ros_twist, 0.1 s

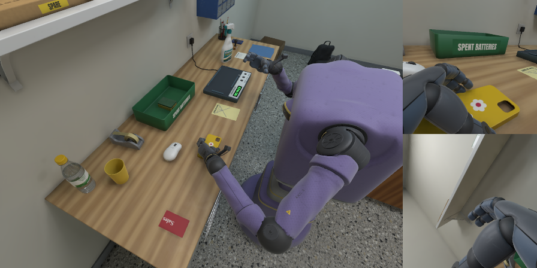R 417 -65 1182, -5 98 17, 94 -1 35, 83, tips 17 -11 104, 26 92 107, 7 92 107. L 501 200 864, -3 -74 -68, -98 14 -11, 70, tips 22 1 106, 26 -84 106, 7 -84 106. Camera 326 720 1592, 26 -60 -76, -91 -42 2

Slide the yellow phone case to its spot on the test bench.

right_twist: {linear: {x: -0.001, y: 0.003, z: 0.000}, angular: {x: 0.00, y: 0.00, z: 0.00}}
right_gripper: {position: 0.083}
right_thumb: {thumb_x: 0.000, thumb_y: 0.000, thumb_z: 0.000}
right_index: {index_x: 0.000, index_y: 0.000, index_z: 0.000}
right_middle: {middle_x: 0.000, middle_y: 0.000, middle_z: 0.000}
left_twist: {linear: {x: -0.053, y: 0.050, z: 0.000}, angular: {x: 0.00, y: 0.00, z: 0.00}}
left_gripper: {position: 0.055}
left_thumb: {thumb_x: -0.015, thumb_y: 0.004, thumb_z: -0.009}
left_index: {index_x: 0.000, index_y: 0.000, index_z: 0.000}
left_middle: {middle_x: 0.000, middle_y: 0.000, middle_z: 0.000}
